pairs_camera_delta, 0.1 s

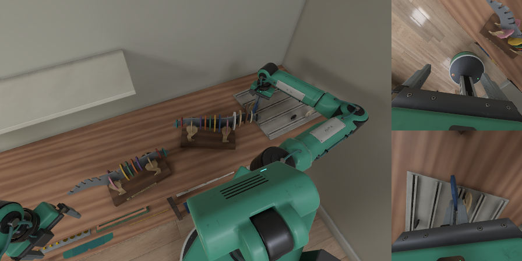R 340 -152 1112, 3 56 83, -80 -48 36, 5. L -381 286 562, 4 56 83, 57 -69 44, 110. Base. Camera 994, -4 -55 -83

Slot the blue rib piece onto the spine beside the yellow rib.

R: position x=-5 y=+0 z=-4 rotation rx=+0.2 ry=+0.1 rz=-0.2 grip=-5 | L: position x=-6 y=+5 z=+1 rotation rx=+0.1 ry=+0.2 rz=-0.2
